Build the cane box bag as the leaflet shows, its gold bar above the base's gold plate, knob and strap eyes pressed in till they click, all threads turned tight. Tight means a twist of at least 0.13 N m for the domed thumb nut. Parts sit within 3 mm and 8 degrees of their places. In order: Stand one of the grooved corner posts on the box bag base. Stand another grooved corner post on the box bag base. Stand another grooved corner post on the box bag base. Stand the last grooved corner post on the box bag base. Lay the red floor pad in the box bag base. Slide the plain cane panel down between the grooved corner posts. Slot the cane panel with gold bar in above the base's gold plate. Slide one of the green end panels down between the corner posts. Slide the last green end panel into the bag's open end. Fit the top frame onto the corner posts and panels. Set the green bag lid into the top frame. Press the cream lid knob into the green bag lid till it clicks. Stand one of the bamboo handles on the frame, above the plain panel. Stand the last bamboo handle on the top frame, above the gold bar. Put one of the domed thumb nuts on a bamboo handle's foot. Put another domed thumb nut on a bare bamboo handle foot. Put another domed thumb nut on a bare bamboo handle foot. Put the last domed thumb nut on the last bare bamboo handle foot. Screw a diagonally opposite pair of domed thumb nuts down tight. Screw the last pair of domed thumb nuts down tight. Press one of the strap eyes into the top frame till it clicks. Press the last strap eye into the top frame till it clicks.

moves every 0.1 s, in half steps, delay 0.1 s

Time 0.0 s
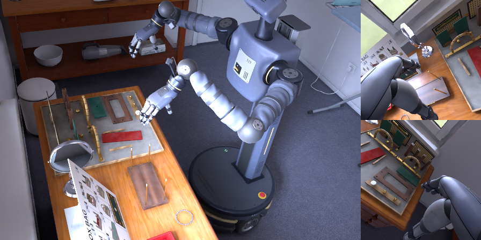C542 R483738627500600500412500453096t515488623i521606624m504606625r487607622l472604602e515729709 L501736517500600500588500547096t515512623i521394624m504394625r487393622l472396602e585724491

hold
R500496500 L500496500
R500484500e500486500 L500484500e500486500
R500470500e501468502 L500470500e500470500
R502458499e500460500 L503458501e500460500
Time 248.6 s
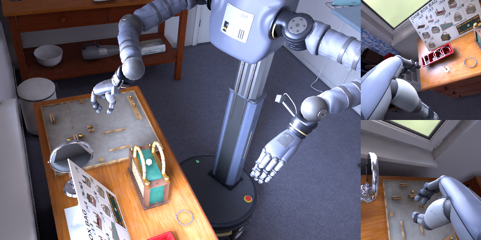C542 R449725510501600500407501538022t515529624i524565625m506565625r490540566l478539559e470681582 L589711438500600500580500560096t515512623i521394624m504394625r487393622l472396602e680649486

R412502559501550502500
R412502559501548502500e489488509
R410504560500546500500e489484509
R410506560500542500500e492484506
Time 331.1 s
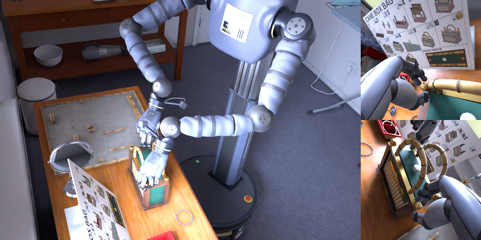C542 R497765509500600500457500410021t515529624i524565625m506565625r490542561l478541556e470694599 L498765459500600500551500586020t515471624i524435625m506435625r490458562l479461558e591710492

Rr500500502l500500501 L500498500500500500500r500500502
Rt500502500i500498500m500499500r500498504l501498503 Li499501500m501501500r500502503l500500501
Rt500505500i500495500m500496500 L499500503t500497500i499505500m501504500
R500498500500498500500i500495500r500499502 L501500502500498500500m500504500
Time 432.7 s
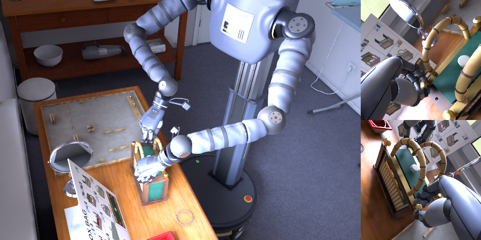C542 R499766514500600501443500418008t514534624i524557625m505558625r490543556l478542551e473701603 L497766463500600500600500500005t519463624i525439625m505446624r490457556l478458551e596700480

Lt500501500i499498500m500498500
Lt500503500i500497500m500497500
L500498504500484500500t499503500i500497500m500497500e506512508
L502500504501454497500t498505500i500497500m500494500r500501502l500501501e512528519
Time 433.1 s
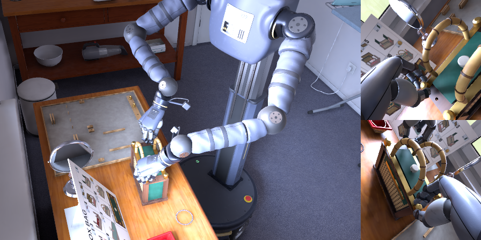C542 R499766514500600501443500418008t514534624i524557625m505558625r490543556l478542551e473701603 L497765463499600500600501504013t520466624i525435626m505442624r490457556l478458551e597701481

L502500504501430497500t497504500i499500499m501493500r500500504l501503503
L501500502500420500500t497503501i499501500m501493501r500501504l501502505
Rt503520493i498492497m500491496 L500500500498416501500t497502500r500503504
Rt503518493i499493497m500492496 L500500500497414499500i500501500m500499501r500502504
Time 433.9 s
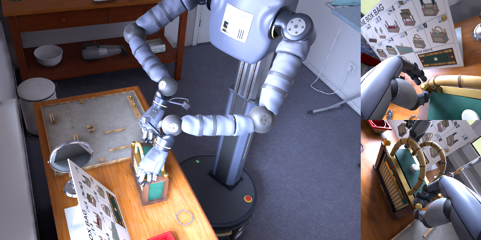C542 R499766514500600500443500418008t514535624i524558625m505558625r490543556l478542551e473701603 L497765464500600500559500581021t515471624i524435625m506435625r490459565l478460558e593712493

Rt502519493i498491497
Rt503522492i497490497m500491496 Ll501500501
R500498500t503524491i497489496m500490495
Rt503525490i497488495m500489495 L498500501
L498500501499502498500
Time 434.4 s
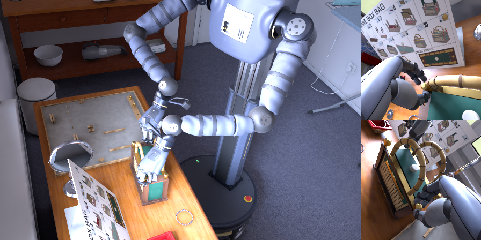C542 R499766514500600500443500418008t514535624i524558625m506558625r490543556l478542551e473701603 L497765464500600500559500581021t515471624i524435625m506435625r490460566l479460559e592712493

L498500501499504498500
L498500501500502500500
hold
hold
Lt500498500i500503500m500503500
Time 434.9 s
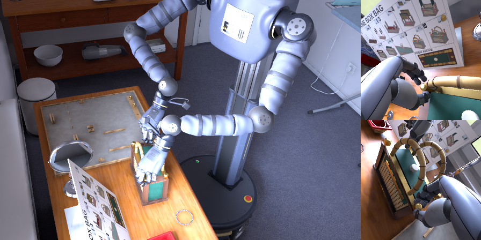C542 R499766514500600500443500418008t514535624i524558625m506558625r490543556l478542551e473701603 L496765464500600500560500580021t515471624i524435625m506435625r490460566l479460559e592712493

Lt500496500i500505500m500505500
Lm500505500
Lt500497500i500505500m500505500
Lt500497500i499500500m500505500
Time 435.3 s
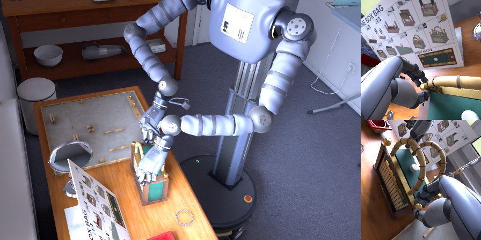C542 R499766514500600501443500418008t514535624i524558625m506558625r490543556l478542551e473701603 L496765464500600500560500580012t515467624i524440626m506441626r490460566l479460559e592712493

Lt499500500i500501500m500501500
Lt501490497i499506498m500504497r500500499l500500499
Lt502481493i498511496m500508495r500500497l500500497
Lt502481493i498511496m500509495
Lt502481493i498511496m499509496r500500497l501500498
Lt502481493r500500497l501499498
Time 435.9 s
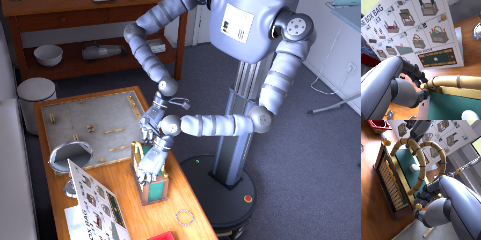C542 R499766514500600501443500418008t514535624i524558625m506558625r490543556l478542551e473701603 L496765464500600500560500580008t516465624i524441625m506442624r490460562l479460556e592712493

Lt502480492i498511496m499509496l501499498
Lm500509496r500500497l500500498
Lt502479492i498512496l500500498
Lr500499497l500500498
Lm500510496l500499498
Lt502478491i497512495r500499498
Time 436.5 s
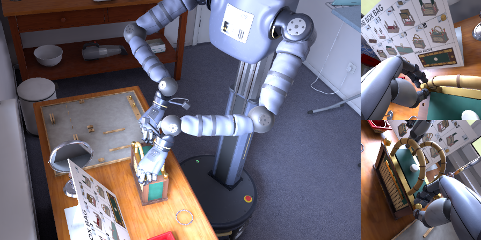C542 R499766514500600501443500418008t514535624i524558625m506558625r490543556l478542551e473701603 L496765464500600500560500580008t516465624i525442625m506443624r490459558l479459553e592712493

L501496502t502477490r500499498l500499499
Lt502476490i496513495m499510495
Lr499499499
hold
L500498500500512500500t503475489i498515494m500511494r500499499
L500498500500536500500t504475489i498515494
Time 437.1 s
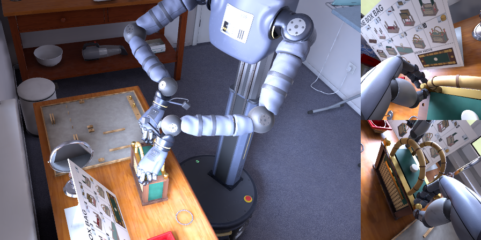C542 R499766514500600501443500418008t514535624i524558625m506558625r490543556l478542551e473701603 L496765464500600500561500579007t515465624i523441625m505443625r490458556l478458551e593711492

L500496500500556500500t504474489
L502496499500562500500t502474489
L503496501503562501500
L501496502503562501500t498475489i496518493m501509496
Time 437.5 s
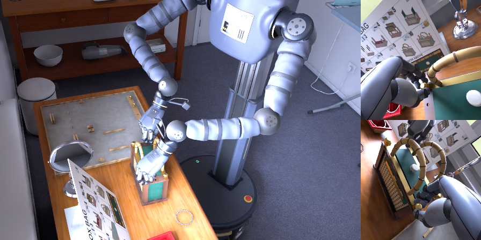C542 R499766514500600501443500418008t514535624i524558625m506558625r490543556l478542551e473701603 L497765464500600500587500549006t519463623i525440626m505445624r490457556l478458551e597708486

L501498502500564500500
L501498502500564500500t496478490i495519492
L500496504501550502500
L500496504501526502500t493477489i496520491m500504497
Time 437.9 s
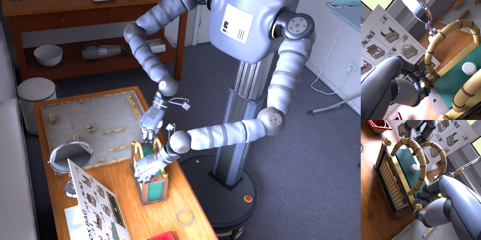C542 R499766514500600501443500418008t514535624i524557625m506557625r490543556l478542551e473701603 L497766463500600500600500505004t521463623i524438626m506448623r490457556l478458551e596702482

hold
L501496506
hold
Lt495487495i498512496m500502499
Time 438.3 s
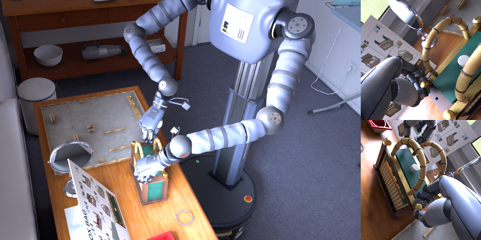C542 R499766514500600501443500418008t514535624i524557625m506557625r490543556l478542551e473701603 L496765463499600500600501498004t520462623i525439626m505448623r490457556l478458551e596702482

L500498504501502497500t500499500i500501500m500501500
Lt500501500i500499500m500499500
L501498506t500502500i499498500m500497500
L501498508500484500500t500503500i499497500m500496500
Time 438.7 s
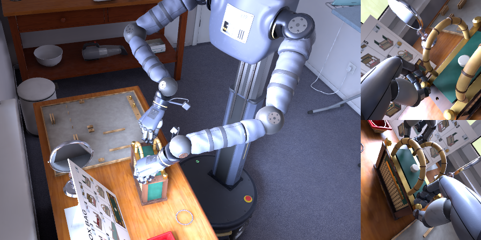C542 R499766514500600501443500418008t514535624i524557625m506557625r490543556l478542551e473701603 L496765463500600500600500498007t521464624i525436626m505447623r490457556l478458551e595702482

L501500508500454500500t499505500i499497499m500492500r500501502l500501501e515526515
L502504506501430497500t496506500i499498499m501491501r500501504l501502503e513538529
L502502504502418499500t496504501i500501500m501491502r500502507l501502505
L501500502500414500500t496502501m502493502l500501505
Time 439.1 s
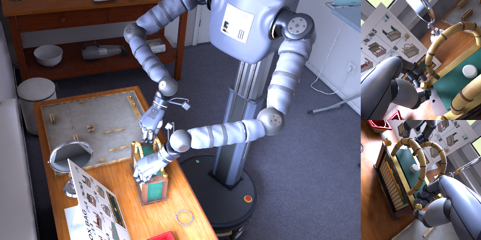C542 R499766514500600501443500418008t514535624i524557625m506558625r490543556l478542551e473701603 L496765464500600501594499534019t518470624i524433625m505437624r490458559l479460553e597708486

L500502500497414499500m501498501r500500502l500500502
L502502499497426499500m500501500r500500502l500500502e466514532
L502500499497458499500r500500502
Ll500500502
